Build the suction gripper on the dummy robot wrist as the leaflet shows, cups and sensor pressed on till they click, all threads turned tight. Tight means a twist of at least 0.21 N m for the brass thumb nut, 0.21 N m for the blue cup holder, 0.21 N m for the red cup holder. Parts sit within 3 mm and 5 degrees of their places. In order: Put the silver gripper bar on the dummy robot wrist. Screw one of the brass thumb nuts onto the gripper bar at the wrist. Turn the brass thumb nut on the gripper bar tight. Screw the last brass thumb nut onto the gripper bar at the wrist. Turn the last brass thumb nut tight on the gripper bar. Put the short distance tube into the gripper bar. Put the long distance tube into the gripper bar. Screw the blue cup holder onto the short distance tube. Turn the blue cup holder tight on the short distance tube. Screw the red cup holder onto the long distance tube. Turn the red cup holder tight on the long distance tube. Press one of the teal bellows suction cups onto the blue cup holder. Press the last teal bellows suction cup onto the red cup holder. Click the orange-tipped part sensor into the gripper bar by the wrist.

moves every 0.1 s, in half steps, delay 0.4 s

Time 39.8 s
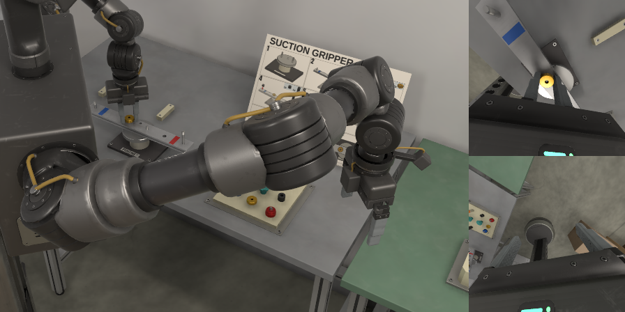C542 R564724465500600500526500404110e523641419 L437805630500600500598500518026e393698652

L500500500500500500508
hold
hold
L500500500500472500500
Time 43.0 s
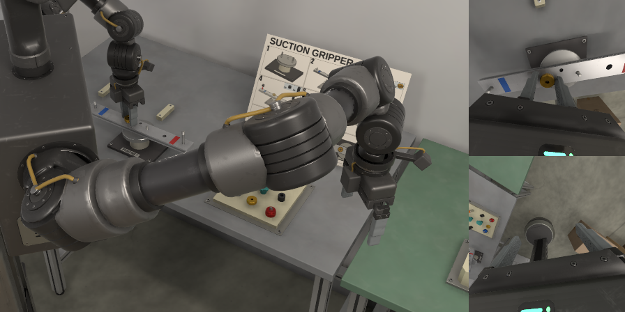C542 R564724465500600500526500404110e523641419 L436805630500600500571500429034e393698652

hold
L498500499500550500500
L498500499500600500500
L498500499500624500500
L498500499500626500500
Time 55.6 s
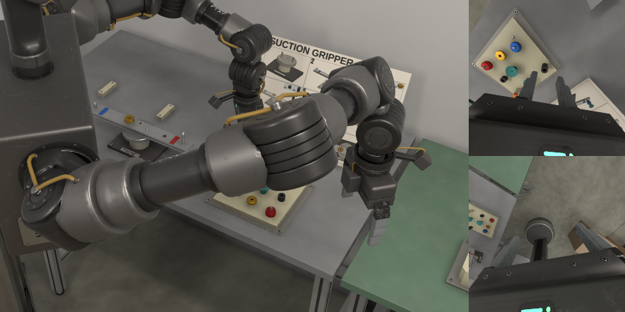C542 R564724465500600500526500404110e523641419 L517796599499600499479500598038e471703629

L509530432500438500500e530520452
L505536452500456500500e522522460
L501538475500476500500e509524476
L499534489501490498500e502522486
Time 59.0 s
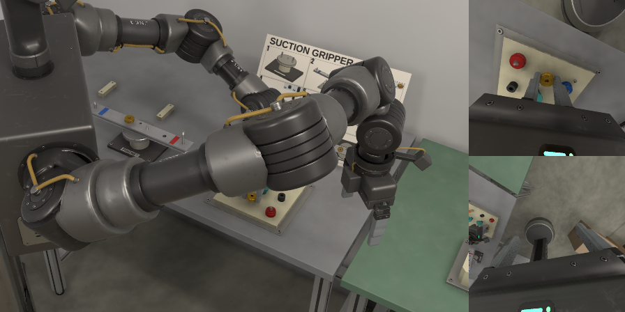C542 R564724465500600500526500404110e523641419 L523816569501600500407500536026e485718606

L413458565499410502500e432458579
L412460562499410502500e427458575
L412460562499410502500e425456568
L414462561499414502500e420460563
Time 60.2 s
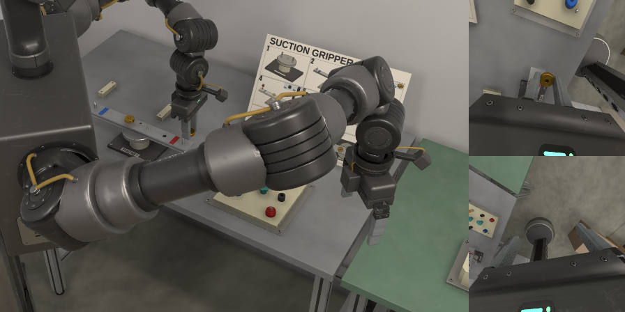C542 R564724465500600500526500404110e523641419 L478789602500600500467500406026e443697646

L440506543500438500500
L430508551500430500500
L428510550500430500500
L438512545500438500500
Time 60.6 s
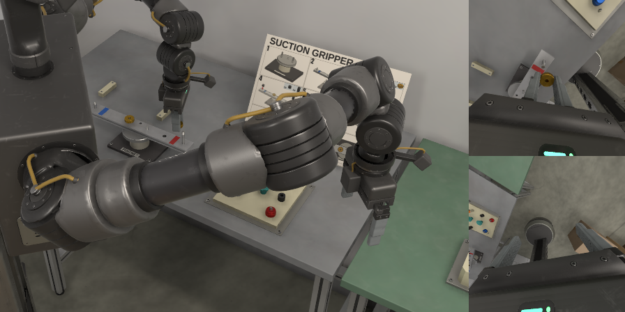C542 R564724464500600500526500404110e523641419 L472789606500600500489500401026e436696649

L450516536500450500500
L466522526502464501500
L477530516502474501500
L487532509500486500500
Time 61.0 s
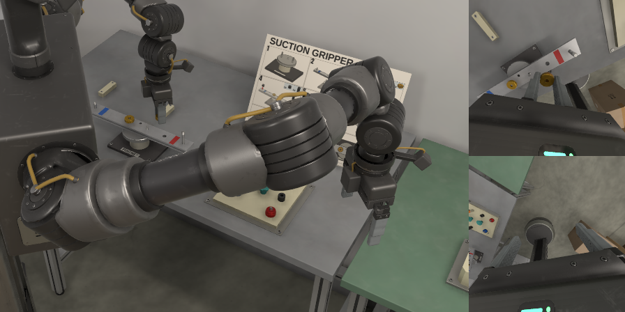C542 R564724465500600500526500404110e523641419 L458791616500600500535500406026e417696653

L493528504500494500500
L498518501
L500510500500500500500
hold
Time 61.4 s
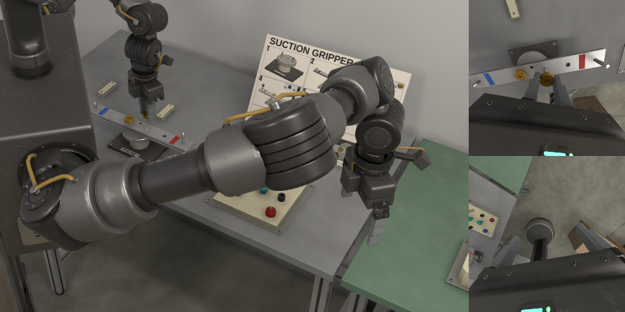C542 R564724464500600500526500404110e523641419 L450796622500600500562500421026e407697653

hold
L500500500
hold
hold
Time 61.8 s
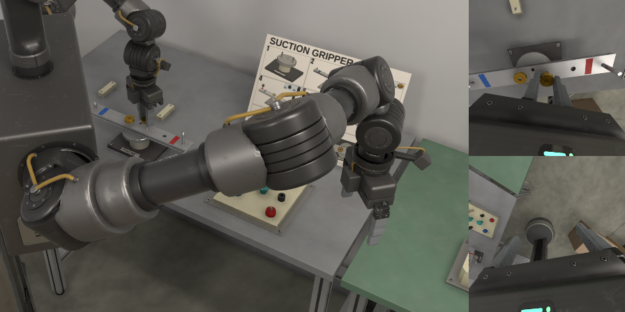C542 R564724465500600500526500404110e523641419 L450800623500600500563500422026e407698653

hold
L501504498
L501508498
L501514498
L501516498
L501516498
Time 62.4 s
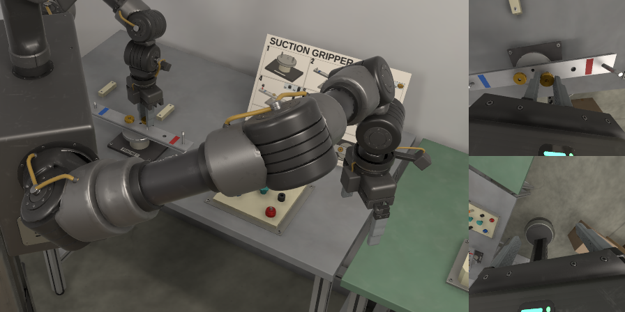C542 R564724465500600500526500404110e523641419 L450800623500600500563500422026e408698653

L498516499
hold
L500504500
hold
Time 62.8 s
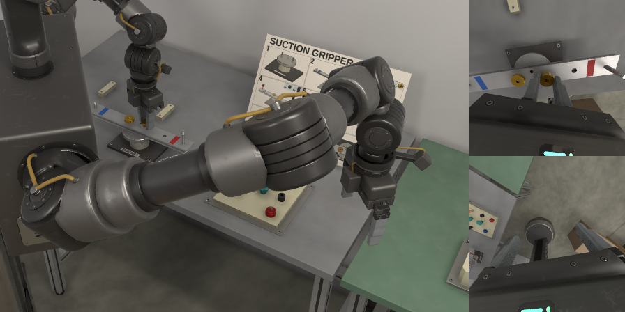C542 R564724465500600500526500404110e523641419 L450803623500600500563500422026e409700653

hold
L500504500500550500500
L500504500500600500500
L500504500498624499500
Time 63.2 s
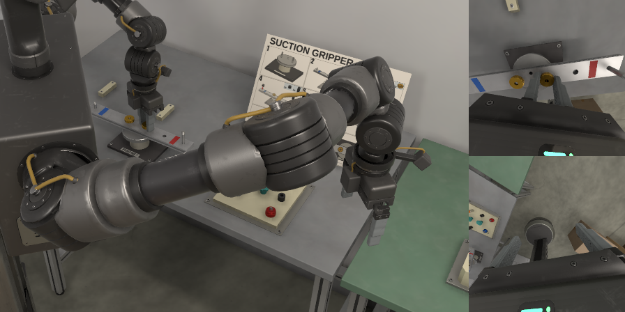C542 R564724464500600500526500404110e523641419 L450804623500600500563500422026e409700653

L500504500500626500500e504496501
L500504500500628500500
L500504500500628500500
L500502500500628500500
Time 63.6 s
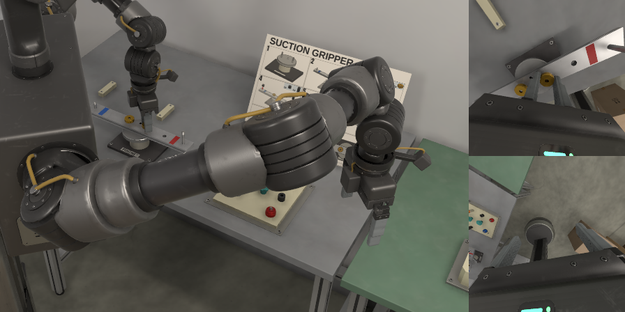C542 R564724464500600500526500404110e523641419 L450804623500600500523500403026e409700653

L500502500500626500500
L500502500500628500500e506496500
L500502500500628500500
L500502500500628500500
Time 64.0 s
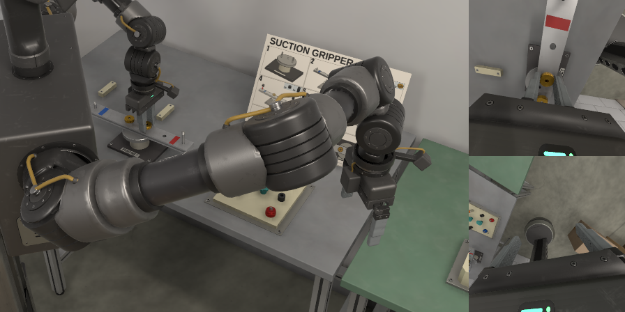C542 R564724464500600500526500404110e523641419 L450804623500600500430500428026e409700653

L500502500500628500500
L500502500500628500500
L500502500500628500500e506496500
L500502500500628500500
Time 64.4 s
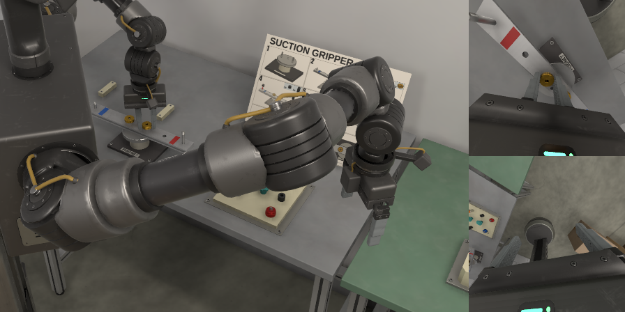C542 R564724464500600500526500404110e523641419 L450804623500600500400500499026e410699653

L500502500500628500500
L500502500500626500500
L500502500500628500500
L500502500500626500500
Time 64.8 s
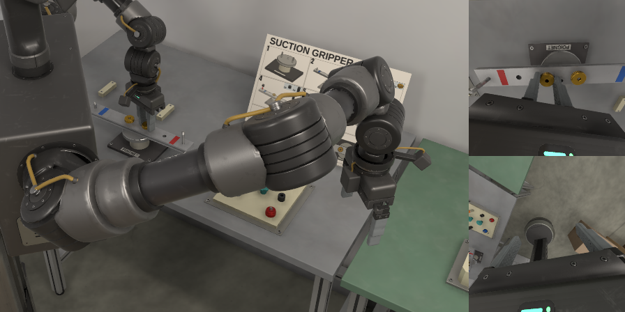C542 R564724464500600500526500404110e523641419 L450804623500600500437500578026e410699653

L500502500500628500500e509496498
L500502500500628500500
L500502500500628500500
L500502500500626500500
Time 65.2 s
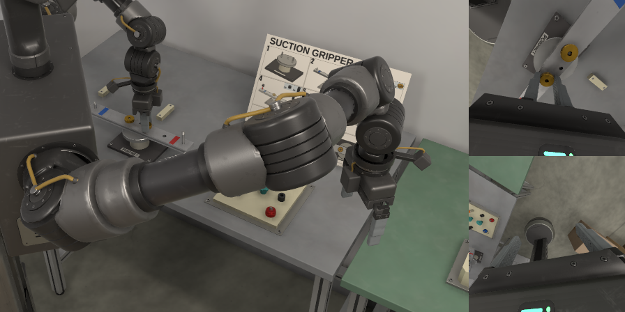C542 R564724465500600500526500404110e523641419 L450804623500600500532500595026e410699653

L500502500500620500500
L500502500500576500500
L500500500500532500500
hold
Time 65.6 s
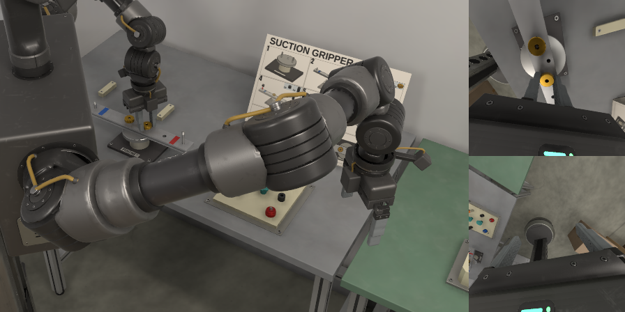C542 R564724464500600500526500404110e523641419 L450804623500600500594500533026e410698653

hold
L500502500500500500510
L500502500500500500508
hold
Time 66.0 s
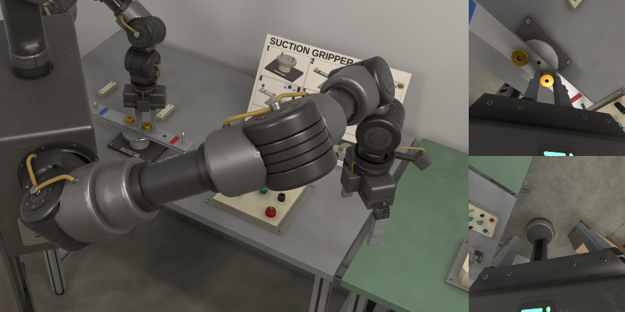C542 R564724465500600500526500404110e523641419 L450804623500600500600500499026e410699653

hold
L500500500500490500500
L500498500500450500500
L500498500500404500500e502496501
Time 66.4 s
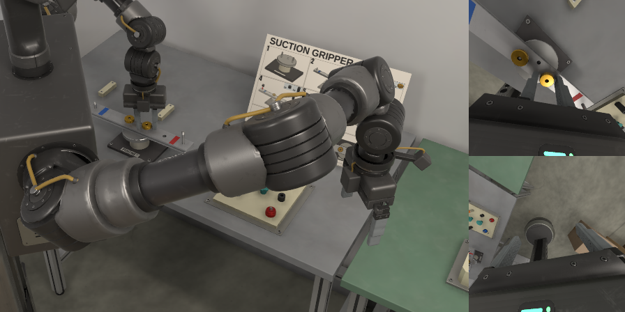C542 R564724464500600500526500404110e523641419 L450805622500600500600500499034e410699653

L500500500500380500500
L500500500500374500500
L498500499500372500500
L500500500500374500500
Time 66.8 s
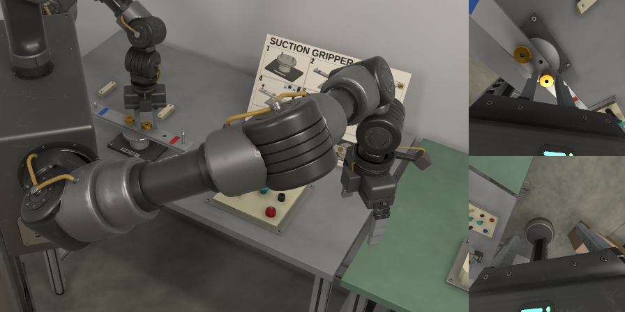C542 R564724465500600500526500404110e523641419 L450805623500600500595500532034e410699653

L500500500500374500500e504498499
L498500499500374500500
L501498498500374500500
L501500498499374502500
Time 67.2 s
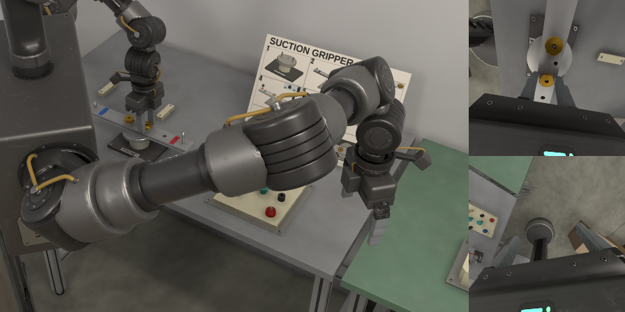C542 R564724465500600500526500404110e523641419 L450805623500600500544500590034e410699653

L500500500499376502500
L500500500500374500500
L500500500502374501500e502500501
L498500499500374500500
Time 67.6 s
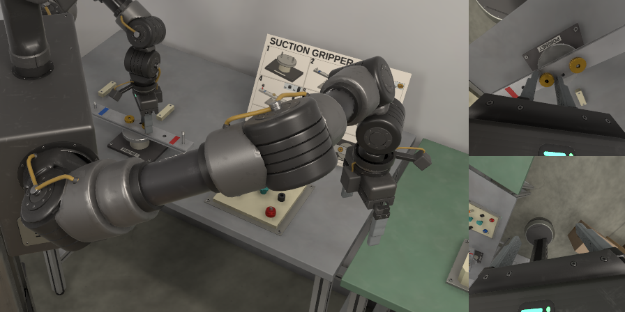C542 R564724465500600500526500404110e523641419 L450804622500600500457500590034e410699653

L500500500500374500500
L500500500500374500500
L500500500500374500500e504498499
L500498500500372500500
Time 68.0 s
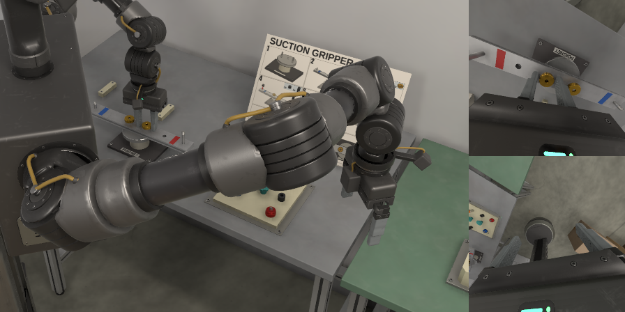C542 R564724465500600500526500404110e523641419 L450805623500600500401500512034e410699653

L502498499500374500500
L500500500499374502500
L498500499499372502500
L500500500500374500500
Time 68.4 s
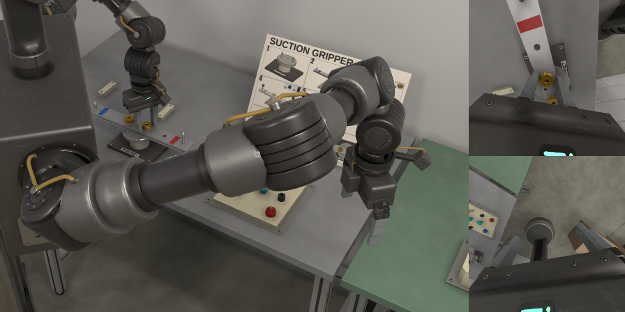C542 R564724465500600500526500404110e523641419 L450805623501600500422500438034e409700653

L500500500500372500500e502496501
L500500500500382500466
L501500498500422500500
L501500498
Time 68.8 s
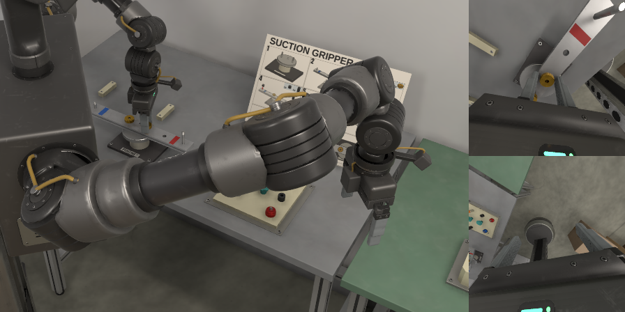C542 R564724465500600500526500404110e523641419 L450804623500600500500500400034e409700653

hold
L500498500500500500500
hold
hold
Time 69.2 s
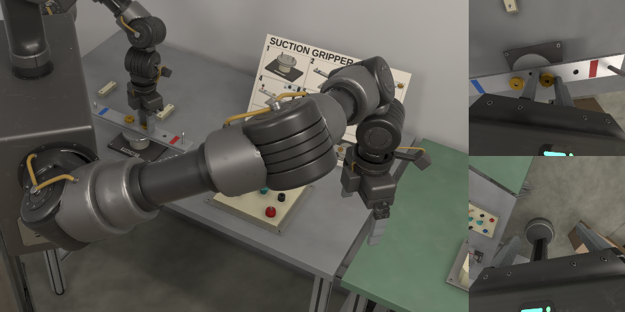C542 R564724465500600500526500404110e523641419 L450805623500600500563500422027e409700653

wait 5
L500496500500550500500
L500496500500600500500
L500496500500624500500
L500496500500626500500
L500496500500626500500
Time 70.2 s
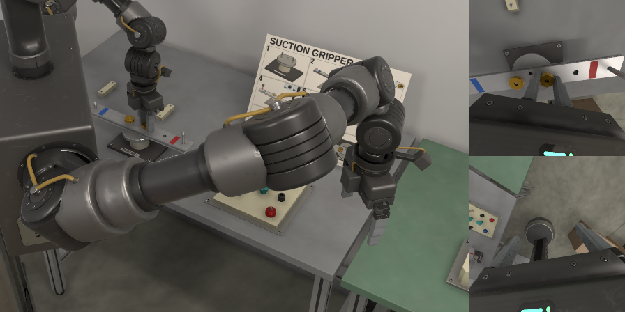C542 R564724465500600500526500404110e523641419 L450805623500600500561500420027e409700653

L500496500500626500500e504492501
L500496500500628500500
L500498500500626500500
L500498500500626500500
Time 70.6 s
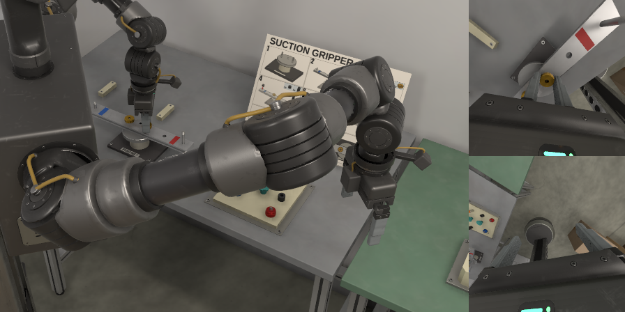C542 R564724465500600500526500404110e523641419 L450805623500600500490500401027e409700653

L500498500500626500500
L500496500500628500500
L500496500500628500500e504492501
L500496500500626500500
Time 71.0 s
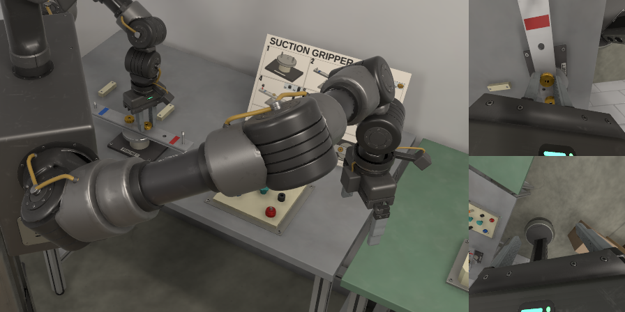C542 R564724465500600500526500404110e523641419 L450805623500600500416500446027e410700653

L500496500500626500500
L500498500500628500500
L500498500500626500500
L500496500500626500500
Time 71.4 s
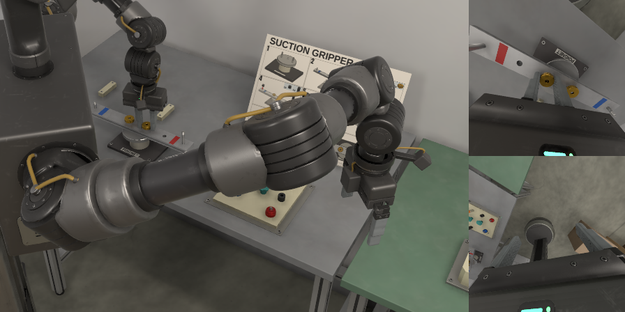C542 R564724465500600500526500404110e523641419 L450805623500600500406500533027e410699653

L500496500500626500500e504492501
L500496500500626500500
L500496500500626500500
L500496500500626500500
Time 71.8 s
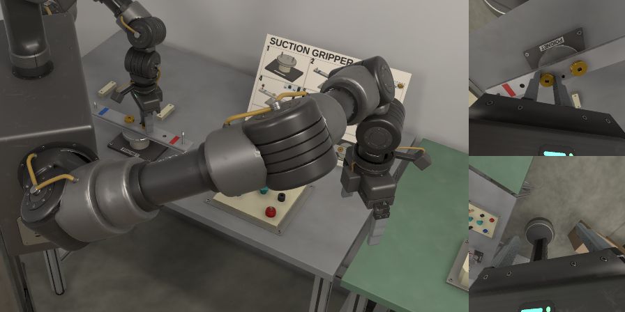C542 R564724465500600500526500404110e523641419 L450805623500600500467500594027e410699653

L500498500500626500500
L500498500500628500500
L500498500500620500500
L500496500500576500500e502494501
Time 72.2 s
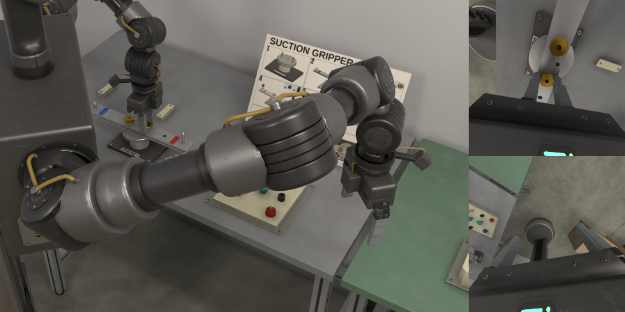C542 R564724465500600500526500404110e523641419 L450805623500600500553500585027e410699653

L500496500500530500500
hold
hold
hold
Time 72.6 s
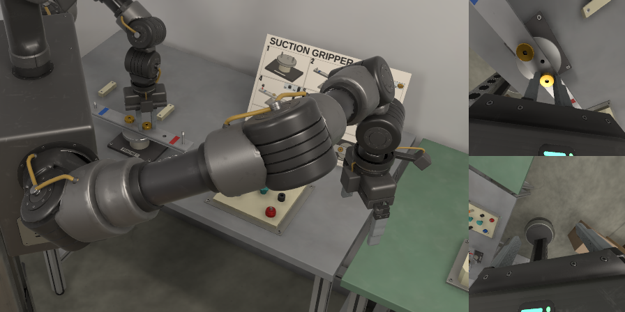C542 R564724465500600500526500404110e523641419 L450805622500600500599500512027e410699653

L500496500500500500510
L500496500500500500507
hold
hold
L498502499500472500500
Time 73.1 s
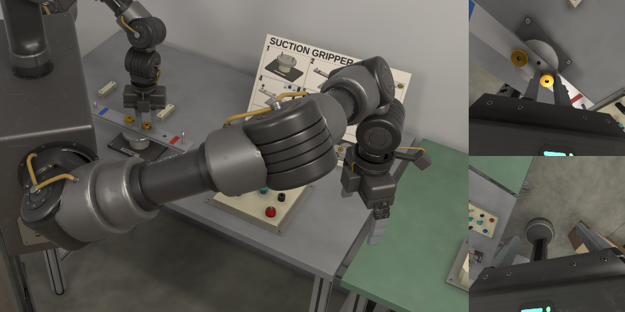C542 R564724465500600500526500404110e523641419 L450805622500600500600500499027e411698653

L498502499500424500500
L500500500500388500500
L501498498500376500500
L501500498500376500500e504500499
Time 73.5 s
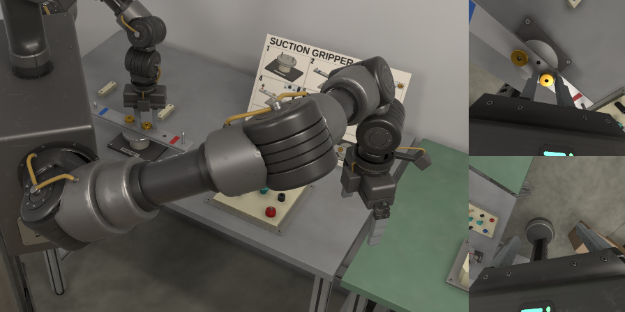C542 R564724465500600500526500404110e523641419 L450804623500600500600500501034e410698653

L498500499499374502500
L500498500500374500500
L500500500500374500500
L500500500500372500500
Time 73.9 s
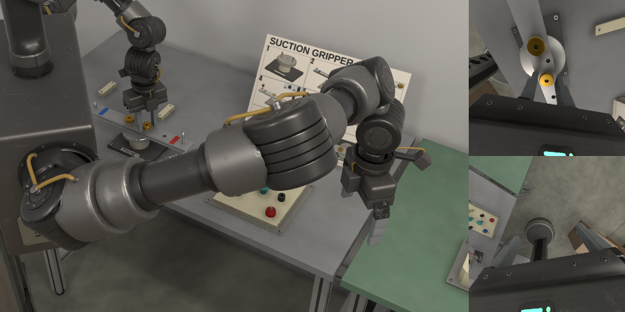C542 R564724465500600500526500404110e523641419 L450804622500600500579500561034e410699653

L498500499499372502500e506496500
L500498500502374501500
L502500501502374501500
L500500500500374500500
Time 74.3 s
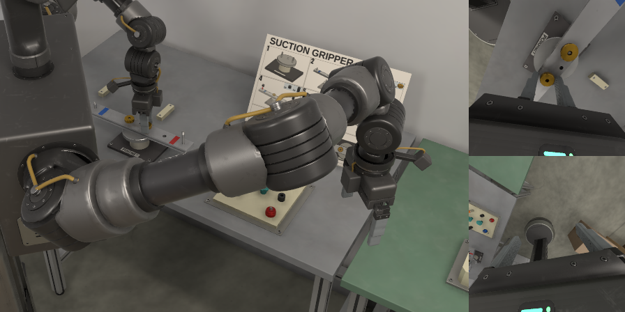C542 R564724465500600500526500404110e523641419 L450805622500600500490500599034e410699653

L500500500500374500500
L498500499500372500500
L498500499500372500500
L500498500500374500500e502496501
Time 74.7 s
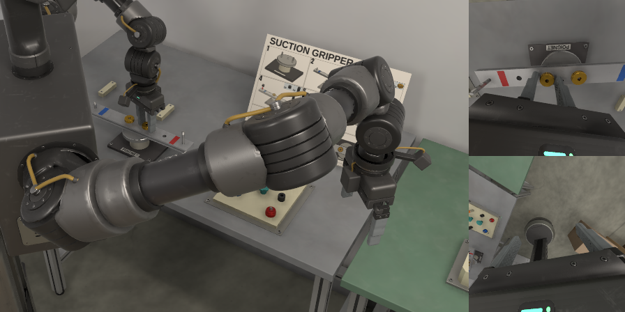C542 R564724465500600500526500404110e523641419 L450805622500600500422500563034e410699653

L501500498500376500500
L502500499500374500500
L500500500499374502500
L499498502499372502500
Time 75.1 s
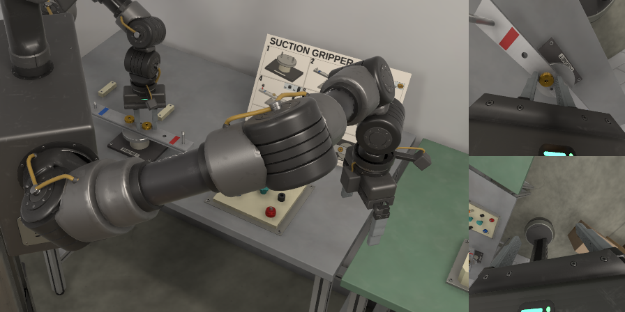C542 R564724465500600500526500404110e523641419 L449805623500600500406500467034e409700653

L500500500500372500500
L498500499500374500500e500498500
L498500499500374500500
L501498498500400500466
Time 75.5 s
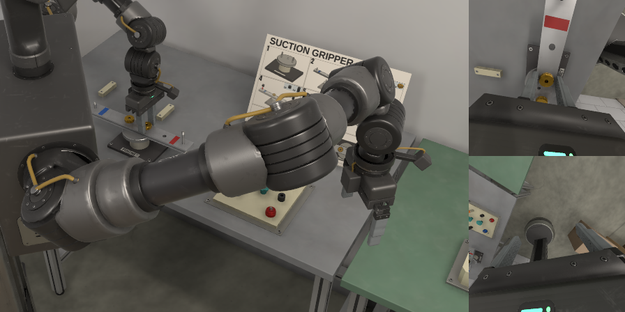C542 R564724464500600500526500404110e523641419 L450804622500600500467500406034e409700653

L501500498500448500500
hold
L500500500500498500500
hold
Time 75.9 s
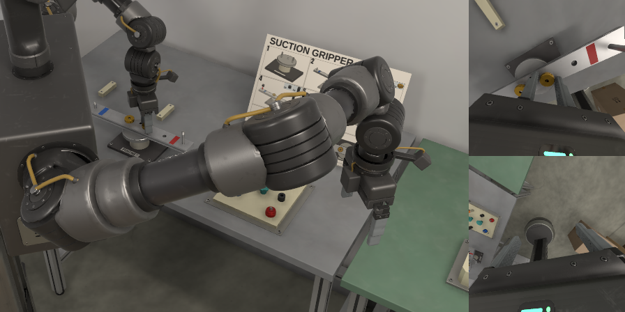C542 R564724465500600500526500404110e523641419 L450805623500600500552500415034e409700653

hold
hold
hold
L500500500500550500500
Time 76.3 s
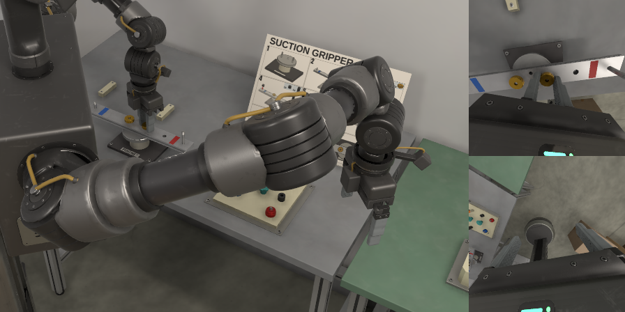C542 R564724465500600500526500404110e523641419 L450804622500600500563500423027e409700653

L500500500500600500500
L500500500500626500500
L502500499500628500500e506494502
L502500499500628500500
L501500498498626499500
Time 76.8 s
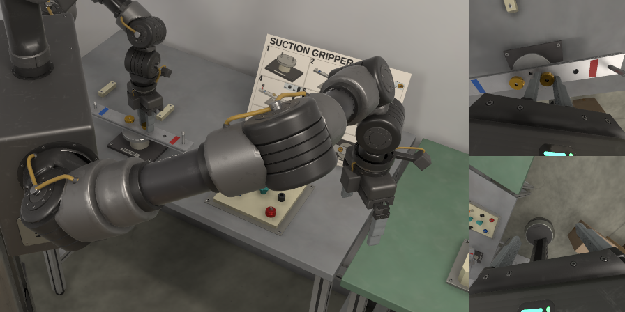C542 R564724465500600500526500404110e523641419 L449804622500600500544500410027e409700653

L501500498498626499500
L501500498500626500500
L501500498500628500500
L501500498500626500500e506496500
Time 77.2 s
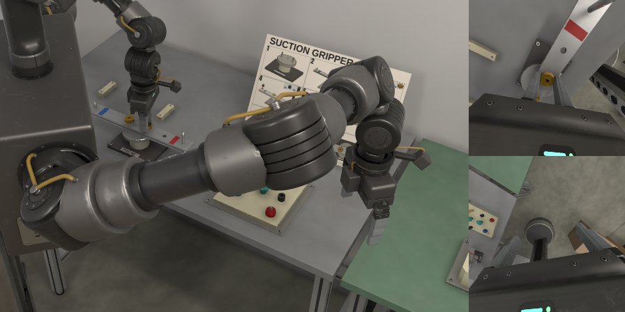C542 R564724465500600500526500404110e523641419 L449805623500600500468500405027e410700653

L501500498500626500500
L501500498500626500500
L501500498500626500500
L499500498500626500500
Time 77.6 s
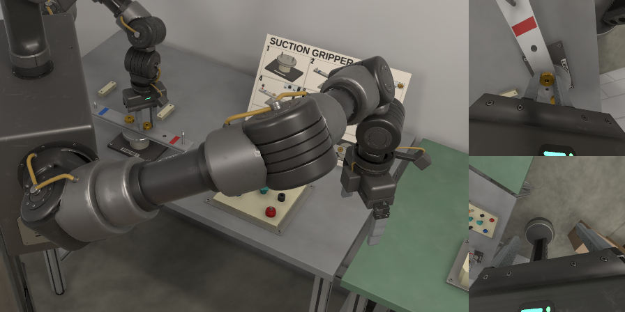C542 R564724465500600500526500404110e523641419 L450805623500600500406500467027e409700653

L499500498500628500500e507498498
L499500498500626500500
L499500498500626500500
L499500498500628500500
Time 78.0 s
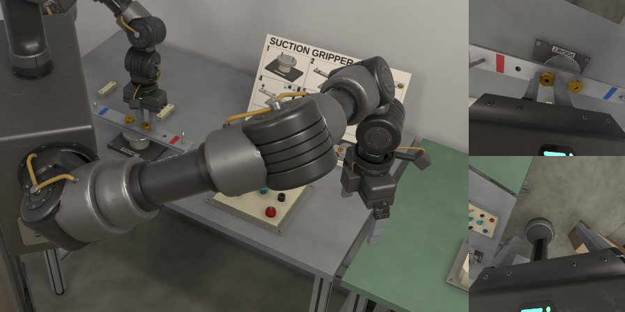C542 R564724465500600500526500404110e523641419 L450805623500600500421500562027e410700653

L499500498500626500500
L498500499500626500500e504496499
L498500499500626500500
L498500499500626500500
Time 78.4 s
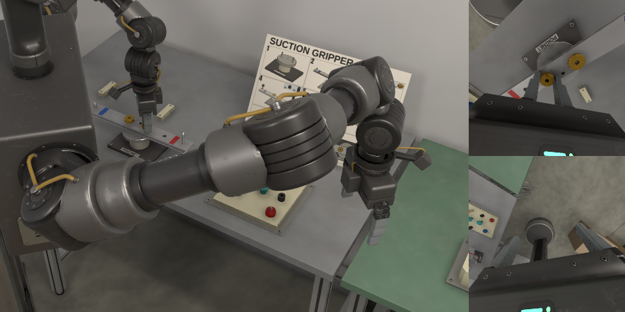C542 R564724465500600500526500404110e523641419 L450805623500600500489500599027e410699653

L500500500500626500500
L500500500500620500500
L500500500500578500500e506496500
L500500500500530500500
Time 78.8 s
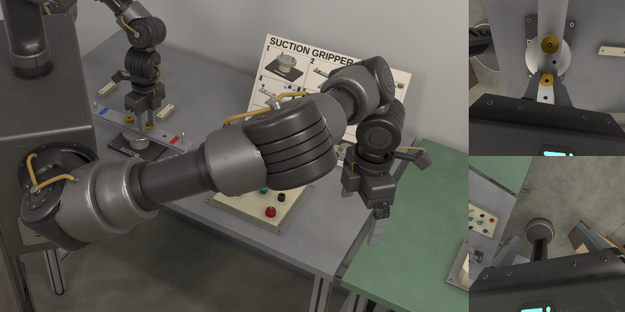C542 R564724464500600500526500404110e523641419 L450805622500600500578500562027e410699653

hold
hold
L500500500500500500500
L500500500500500500510
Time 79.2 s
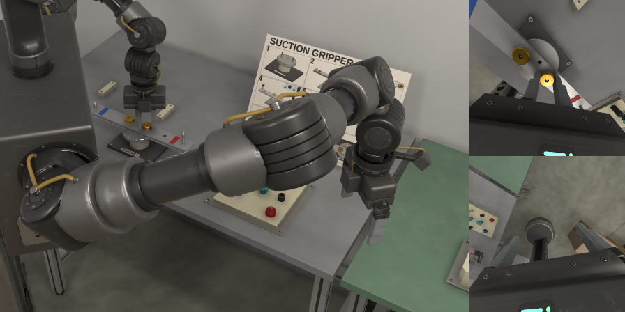C542 R564724465500600500526500404110e523641419 L450805622500600500600500502027e411699653

L500500500500500500507
hold
hold
L500500500500474500500
L500500500500426500500
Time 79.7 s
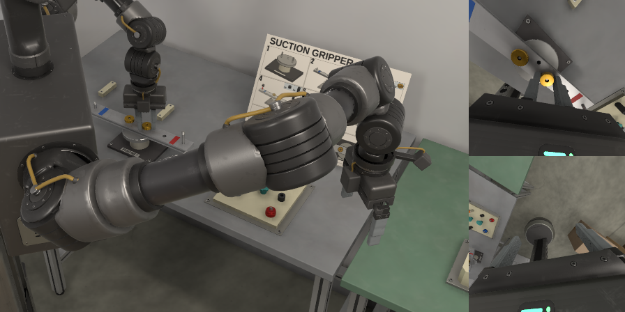C542 R564724465500600500526500404110e523641419 L450805622500600500600500499032e411698653

L498500499500390500500
L498500499500376500500
L500498500500374500500
L500500500500374500500e504498499
